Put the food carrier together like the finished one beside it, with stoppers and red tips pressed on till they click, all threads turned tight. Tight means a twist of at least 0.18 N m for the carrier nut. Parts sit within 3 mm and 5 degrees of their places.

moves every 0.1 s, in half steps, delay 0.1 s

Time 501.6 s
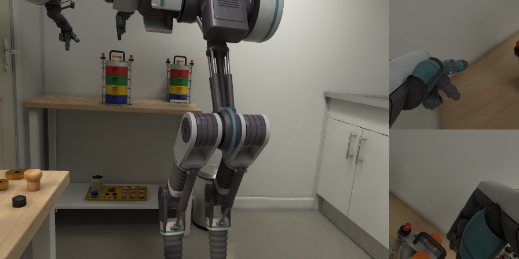C512 R406472681493598519467480592000t529554600i526559653m508554593e529428689 L333490664500600501508501400000t573397613i529416659m509445593e343433524

R615496491485498493500e599508524 Lt460546490
R615494491485496493500e602512521 Lt460546490
R616496493485496493500 Lt460545489
R614496493485498493500 Lt460546490
R610494492485498493500 Lt460546490
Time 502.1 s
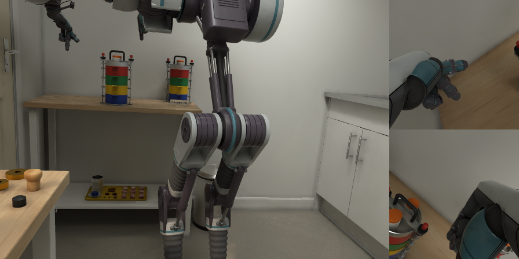C512 R436471678497600507464492593000t529554600i526559653m508554593e556430694 L333490664500600501508501400000t573396612i529416659m509445593e343433524

R590496492487498495500 Lt459546490
R567498495491498496500 Lt460546490
R535500498 Lt460546490
Lt460545489
Lt460546490
